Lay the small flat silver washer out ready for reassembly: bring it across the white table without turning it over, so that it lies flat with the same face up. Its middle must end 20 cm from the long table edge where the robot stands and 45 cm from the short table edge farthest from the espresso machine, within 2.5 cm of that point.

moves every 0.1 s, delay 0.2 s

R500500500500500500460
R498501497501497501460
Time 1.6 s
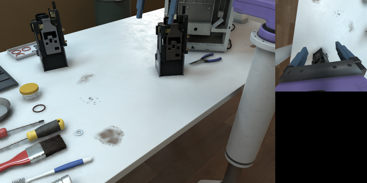C535 R514563441487597480407495537094e572462448

R494503492502491502460
R486506484504485503468
R478510475506480504500
R474513469507476505500
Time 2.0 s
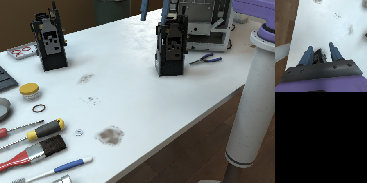C535 R510565436487597482403491521050e568463447

R473513467507475505500
R473513468507476505500
R472514469507476505500
R473515469507476505500
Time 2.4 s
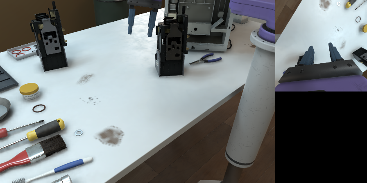C535 R499570423485598487402484487050e554466438

R473516469507476506500
R473517469507476506500
R473517469506476505500
R473518470506476505500
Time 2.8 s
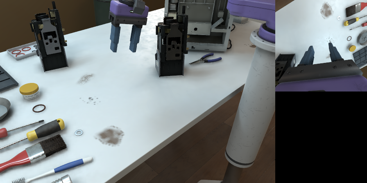C535 R487577409482598492416480450050e542472428

R473519471507476505500
R473521471507476505500
R474522472507476506500
R475524473506476506500
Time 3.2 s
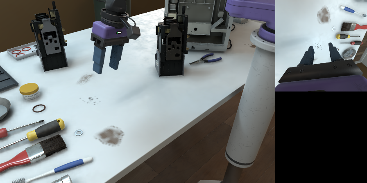C535 R475586396477597494442482420050e530481417

R475525474506476505500
R475528476507476505500
R477530477507476506500
R480533480507475506500e485535486
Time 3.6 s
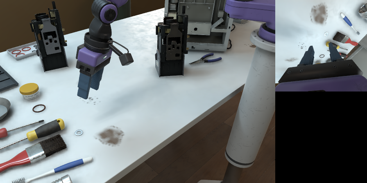C535 R463600382471596494482489402050e521494407

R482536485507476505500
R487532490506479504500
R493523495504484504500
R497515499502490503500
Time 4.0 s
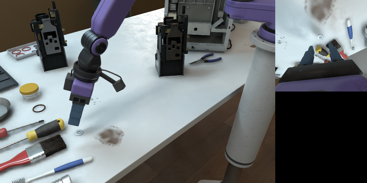C535 R457613376467594493514498401050e515509401

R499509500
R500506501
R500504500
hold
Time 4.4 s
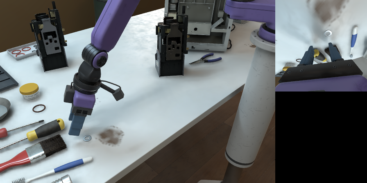C535 R456618376465593492523500403050e514513400

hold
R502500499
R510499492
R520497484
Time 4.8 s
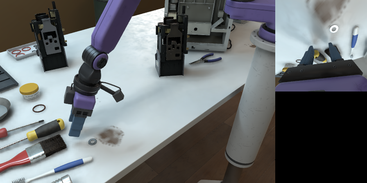C535 R456618376465593492522500402050e514513400

R525496479
R525497480
R516501488
R505504496
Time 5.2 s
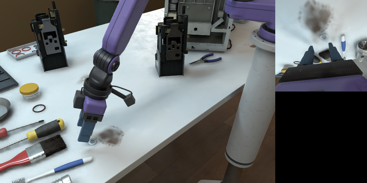C535 R466617368465593492522500402050e520510395

R500505500
R500503499
hold
hold
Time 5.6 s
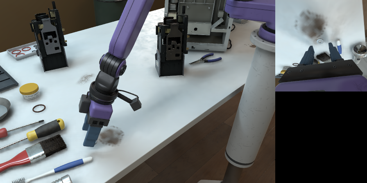C535 R467619367465593492522500402050e520511395

hold
R500502501
R500504501
R500505500
R500506500
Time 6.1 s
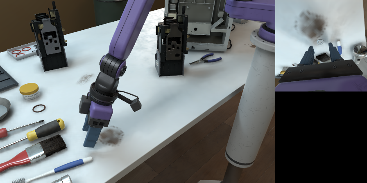C535 R467619367465593492522500402050e520512395

R500506500
R500505500
R500505500
R500506500
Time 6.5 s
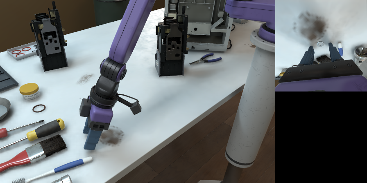C535 R467622367465593492522500402050e519514394

R500500500
hold
hold
hold
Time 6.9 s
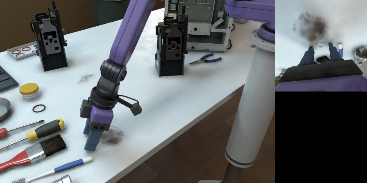C535 R467622367465594492522500402050e519514394

hold
hold
R500500500500500500466
hold
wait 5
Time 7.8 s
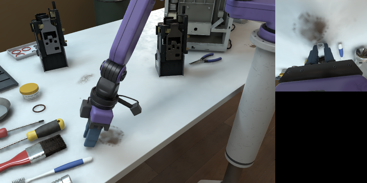C535 R467622367465594492522500402023e519514394

R500498500
R500495500500500500490
R500491500
R500487500
R500489500
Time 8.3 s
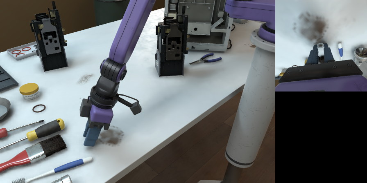C535 R467621367465593492522500402022e520512395

hold
hold
hold
R503500505
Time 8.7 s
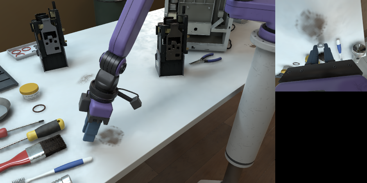C535 R467617367465594492522500402022e520510395

R506499512
R511498523500500499500
R515498532
R517498536500500499500
R518499536
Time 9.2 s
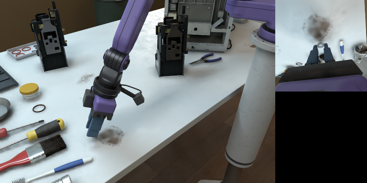C535 R472617377466594492522500402022e522507401

R518500536501500499500
R518501537501500498500
R518502537
R517503535500500499500
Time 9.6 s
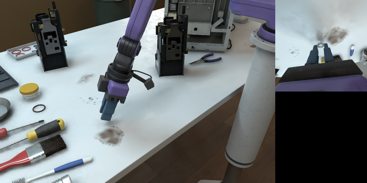C535 R480616393468594493522500402022e527504413

R514508528
R510511519
R505510510
R501509503
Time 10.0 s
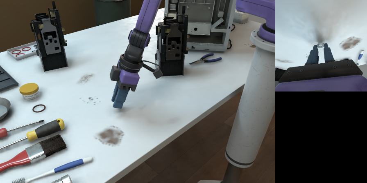C535 R485619405469595493522500402022e532505423

R500506501
R500504501
hold
hold
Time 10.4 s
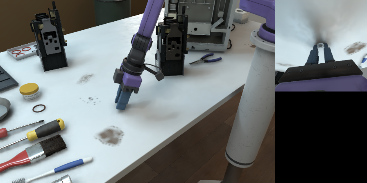C535 R486622407469595493522500402022e532508423

R500500499500500500524
hold
hold
hold
hold
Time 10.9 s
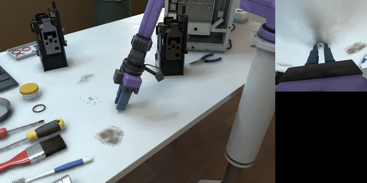C535 R486622406468595493522500402046e532508423

R500496501
R501490501
R502480500
R505471501
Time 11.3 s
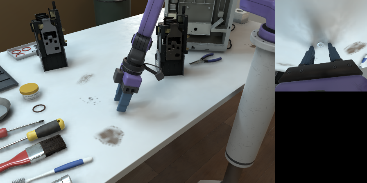C535 R486619407468595493522500402046e532506423

R508465502
R509463502
R508472502
R506483501
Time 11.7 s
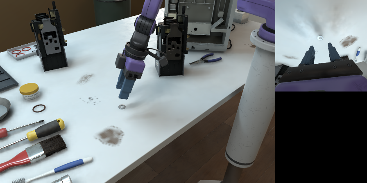C535 R489605407468595493522500402046e536491424

R503493501
hold
R500500500
hold
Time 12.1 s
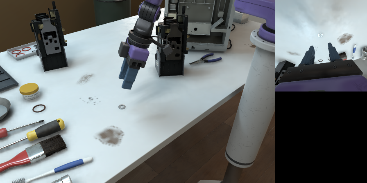C535 R491601408468595493522500402046e537487425

hold
hold
hold
hold
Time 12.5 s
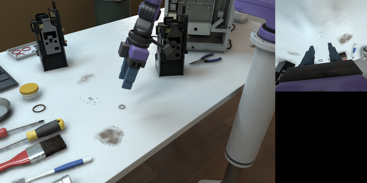C535 R491601408468595493522500402046e537487425

hold
hold
hold
hold
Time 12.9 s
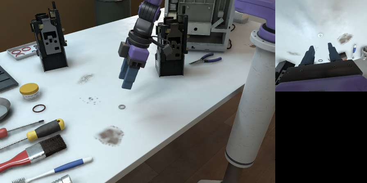C535 R491601408468595493522500402046e537487425

done
